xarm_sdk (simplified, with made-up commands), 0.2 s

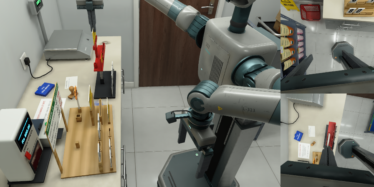R 587 -472 386, 0 -1 -100, -98 21 0, 2. L 385 353 285, 0 0 -100, 0 -100 0, 128. Base. Camera 674 746 937, -22 -73 -64, -96 27 1
right.set_servo_cartesian([587.1, -472.3, 386.0, -179.9, -0.7, -102.2])
right.set_gripper_position(12)
left.set_servo_cartesian([385.0, 352.6, 284.8, 180.0, 0.1, 0.1])
left.set_gripper_position(850)
base.move(0.0, 0.0, 0.0)

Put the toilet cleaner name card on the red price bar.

right.set_servo_cartesian([587.2, -472.1, 378.0, -179.9, -0.7, -102.3])
right.set_gripper_position(0)
left.set_servo_cartesian([385.1, 352.4, 284.9, 179.9, 0.0, 0.1])
base.move(0.0, 0.1, 0.0)
